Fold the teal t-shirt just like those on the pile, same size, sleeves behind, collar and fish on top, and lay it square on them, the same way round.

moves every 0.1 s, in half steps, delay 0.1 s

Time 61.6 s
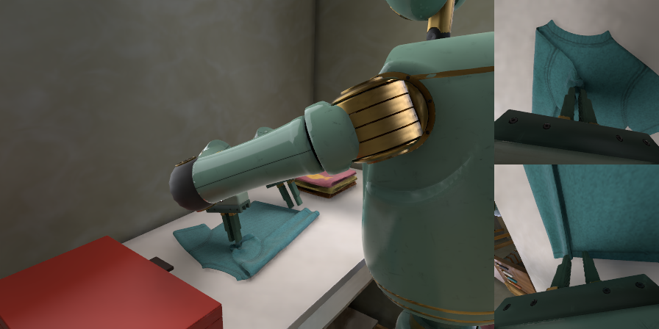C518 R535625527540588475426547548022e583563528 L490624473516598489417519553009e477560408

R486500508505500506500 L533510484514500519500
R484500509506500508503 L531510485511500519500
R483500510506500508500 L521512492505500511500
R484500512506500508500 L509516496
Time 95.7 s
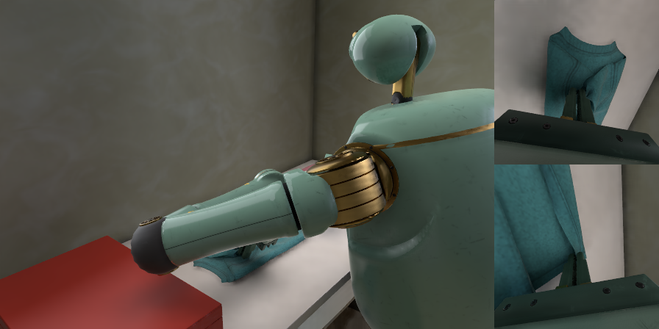C518 R530627525451574545445433550004e612597546 L494627462469591528439458567016e462580394

R498496501 L500498500500500500500
hold
hold
R505498494495500496500 L502496499495498494500
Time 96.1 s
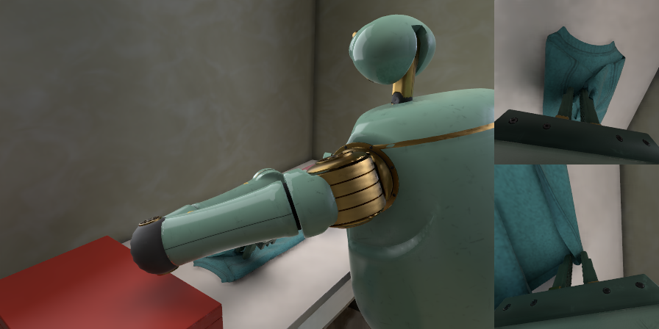C518 R529627526451574545445433550018e612597546 L494627462469591528439458567014e462580393

R513498488491500491500 L503492498489498488500
R515496487489500488500 L505488496487498485506
R515496487491500487500 L506486495484498482504
R515496487491500487500 L506484495482498479500
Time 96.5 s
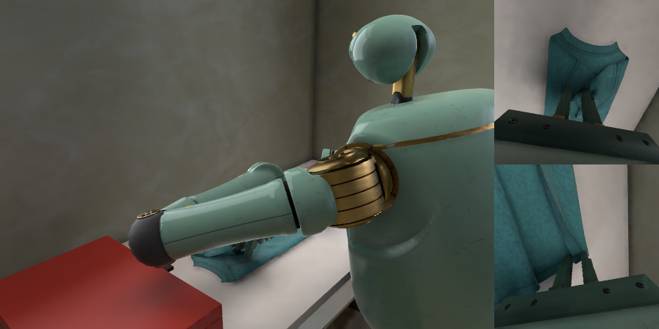C518 R532626524455580540441440554018e611596546 L494625461477595521435469569020e461577394

R515496487489500488500 L508484494482498479500
R515496487489500488500 L508482494482498479500
R515496487489500488500 L506482495483498480500
R515494487489500488500 L506484495484498482500e498490511
